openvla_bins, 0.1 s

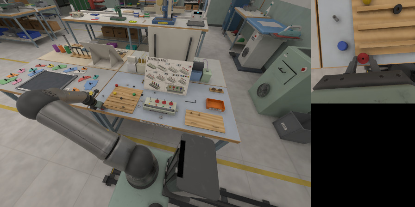R -454 36 905, 8 35 93, 97 17 -15, 36. Base. Camera 736, 0 -64 -77

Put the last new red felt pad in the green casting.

137 122 123 126 127 128 69 128 128 128
